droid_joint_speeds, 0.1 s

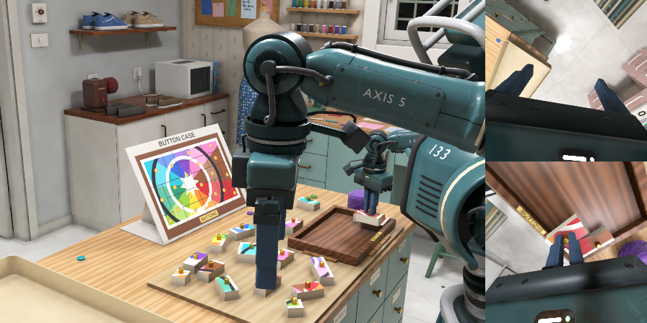R joints 100 128 -113 116 -103 79 -50, 165 -555 954, 0 0 -100, 65 -76 0, 11. L joints -4 122 19 91 123 -101 11, 372 451 1290, 0 0 -100, 0 100 0, 110. Torso joints 487. Base. Camera 328 1016 1569, 13 -95 -30, -99 -15 2

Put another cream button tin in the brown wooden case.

[0.01, -0.06, -0.14, -0.09, 0.00, -0.12, -0.05, 1.00, 0.00, 0.00, 0.00, 0.00, 0.00, 0.00, 0.00, 0.00, 0.000, 0.000, 0.000, 0.00]
